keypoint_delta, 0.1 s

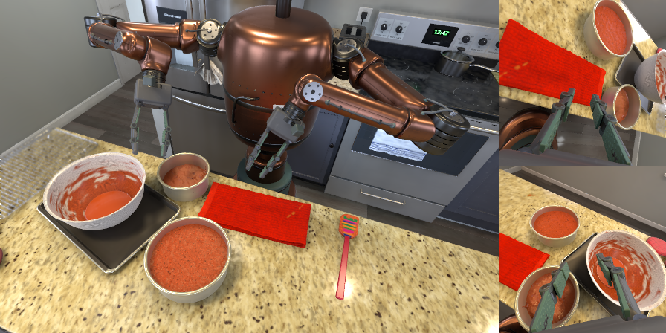R -258 510 588, -2 70 -71, -90 -33 -30, 62. L 50 576 592, -47 83 -31, -88 -41 24, 37. Camera 712, 3 70 72, 100 -4 0

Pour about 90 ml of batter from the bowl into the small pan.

R500500500500500501500500501 L500500500
